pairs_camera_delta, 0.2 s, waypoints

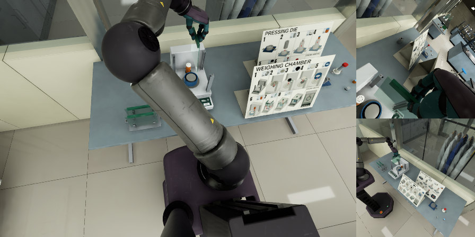R 76 -345 678, 5 49 87, 95 -29 11, 4, tips 16 36 125, 21 56 126, 4 54 125, -12 51 122, -27 51 109. Base. Camera 846, 0 -42 -91

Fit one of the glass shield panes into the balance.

position x=+52 y=-31 z=+1 rotation rx=+0.2 ry=+0.1 rz=-0.1 grip=-4 thumb thumb_x=-1 thumb_y=+19 thumb_z=-7 index index_x=-1 index_y=-14 index_z=-5 middle middle_x=+0 middle_y=-4 middle_z=-2 ring ring_x=+0 ring_y=-4 ring_z=-2 little little_x=+0 little_y=+0 little_z=+0 | base forward=+0 left=+0 turn_left=+0.0
